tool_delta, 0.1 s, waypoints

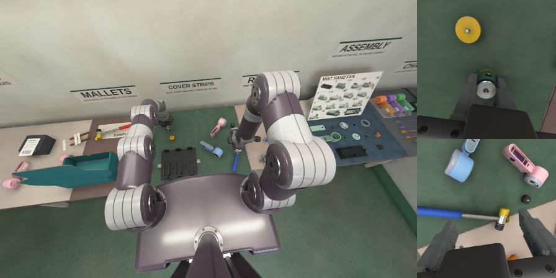R 137 734 375, -5 93 36, -15 -36 92, 94. L -276 872 551, 0 100 1, -100 0 6, 28. Base. Camera 905, 0 88 47, 100 0 0

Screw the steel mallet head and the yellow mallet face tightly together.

R500500501500500501500 L500500460500501500472 B500500500
